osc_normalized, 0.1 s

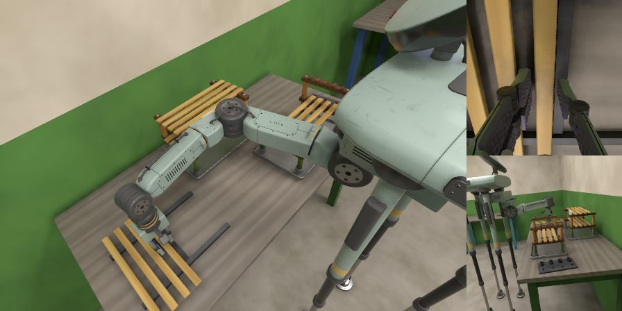R 501 504 795, 0 -1 -100, 13 -99 1, 30. Base. Camera 40 485 1552, 58 -37 -73, -61 -78 -10

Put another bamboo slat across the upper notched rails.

[0.000, 0.000, 0.000, 0.000, 0.000, 0.000, 1.00, 0.000, 0.000, 0.000]
